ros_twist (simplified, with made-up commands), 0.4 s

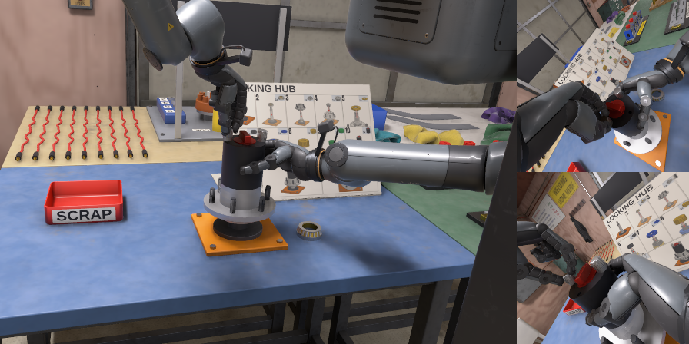R 478 18 164, 41 87 -26, 90 -43 0, 77, tips 18 1 124, 28 94 125, 6 95 124, -17 94 121. L 488 54 238, -1 0 -100, -55 83 0, 9, tips 17 -35 122, 25 -61 123, 6 -61 124, -14 -43 56. Base. Camera -294 539 505, 76 -55 -36, -56 -83 8

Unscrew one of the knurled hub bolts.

right_twist: {linear: {x: 0.000, y: 0.000, z: 0.000}, angular: {x: 0.00, y: 0.00, z: 0.00}}
right_gripper: {position: 0.062}
right_thumb: {thumb_x: 0.000, thumb_y: 0.000, thumb_z: 0.000}
right_index: {index_x: 0.000, index_y: 0.000, index_z: 0.000}
right_middle: {middle_x: 0.000, middle_y: 0.000, middle_z: 0.000}
right_ring: {ring_x: 0.000, ring_y: -0.003, ring_z: 0.002}
left_twist: {linear: {x: 0.002, y: 0.002, z: 0.005}, angular: {x: -0.01, y: -0.02, z: 2.08}}
left_gripper: {position: 0.000}
left_thumb: {thumb_x: 0.000, thumb_y: 0.000, thumb_z: 0.000}
left_index: {index_x: 0.000, index_y: 0.000, index_z: 0.000}
left_middle: {middle_x: 0.000, middle_y: 0.000, middle_z: 0.000}
left_ring: {ring_x: 0.000, ring_y: 0.000, ring_z: 0.000}
cmd_vel: {linear: {x: 0.000, y: 0.000}, angular: {z: 0.000}}
